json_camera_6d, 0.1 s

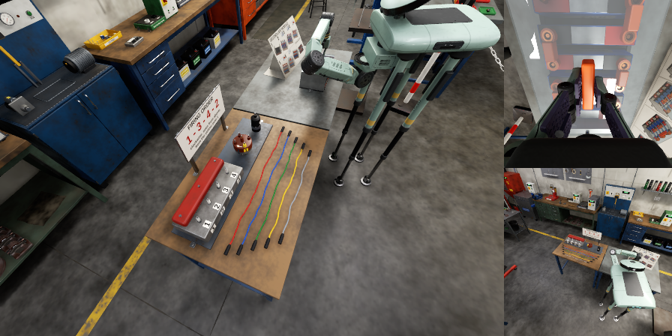R 463 -745 1449, 7 56 82, -92 -28 27, 16. Base. Camera 947, -7 -57 -82
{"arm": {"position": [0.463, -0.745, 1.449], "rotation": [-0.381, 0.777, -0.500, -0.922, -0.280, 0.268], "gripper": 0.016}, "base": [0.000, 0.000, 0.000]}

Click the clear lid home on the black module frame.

{"arm": {"position": [0.464, -0.736, 1.462], "rotation": [-0.381, 0.776, -0.502, -0.922, -0.276, 0.272], "gripper": 0.008}, "base": [0.000, 0.000, 0.000]}
